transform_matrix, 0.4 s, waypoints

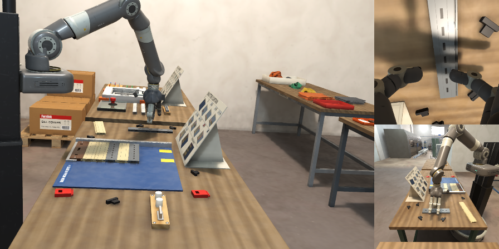R 622 175 57, 1 4 -100, 50 87 4, 43, tips 0 -35 159, 30 121 161, 0 31 160, -30 124 157. Base. Camera -182 -1709 541, 46 85 -23, 88 -46 9
matrix: -0.868 0.496 0.015 0.622 0.496 0.868 0.038 0.175 0.006 0.040 -0.999 0.057; gripper: 0.043; thumb: 0.000 -0.035 0.159; index: 0.030 0.121 0.161; middle: 0.000 0.031 0.160; ring: -0.030 0.124 0.157
base: 0.000 0.000 0.000

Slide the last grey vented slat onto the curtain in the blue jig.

matrix: -0.935 0.353 0.017 0.631 0.353 0.934 0.053 0.194 0.002 0.055 -0.998 0.051; gripper: 0.045; thumb: 0.000 -0.036 0.158; index: 0.030 0.125 0.157; middle: 0.000 0.033 0.160; ring: -0.030 0.125 0.157
